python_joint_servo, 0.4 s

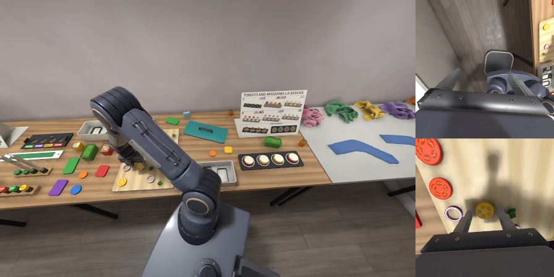R joints -5 49 -24 95 -4 35 61, 491 -283 804, 0 0 -100, -93 -36 0, 59. L joints 68 -14 65 81 -8 103 -5, 335 271 1249, 0 0 -100, 0 -100 0, 110. Torso joints 517. Base. Head -70 52. Camera -2 -71 1523, 21 -58 -79, -94 -34 0
right.servo_j([-0.080, 0.849, -0.411, 1.658, -0.064, 0.612, 1.068])
right.gripper.move(0.059)
left.servo_j([1.187, -0.237, 1.143, 1.420, -0.138, 1.800, -0.086])
left.gripper.move(0.110)
torso.move(0.517)
base.move(0.000, 0.000, 0.000)
head.move(-1.224, 0.907)

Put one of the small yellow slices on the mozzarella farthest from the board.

right.servo_j([-0.064, 0.878, -0.406, 1.654, -0.059, 0.584, 1.062])
head.move(-1.222, 0.906)
